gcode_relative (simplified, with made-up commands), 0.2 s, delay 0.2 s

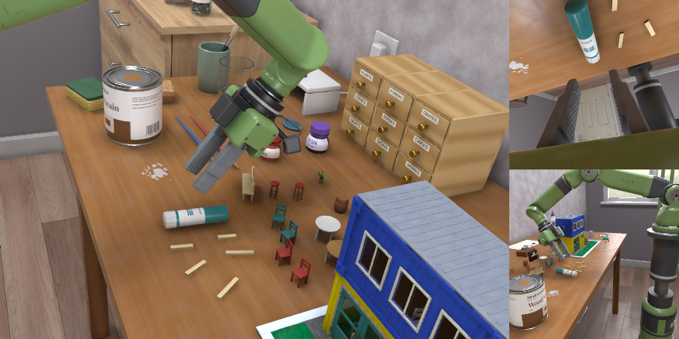R 417 59 79, -56 17 -81, -29 -96 0, 39. Camera 75 -467 497, 55 64 -53, 80 -60 11

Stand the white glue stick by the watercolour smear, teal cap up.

G91 G1 X1.0 Y-0.8 Z-24.2
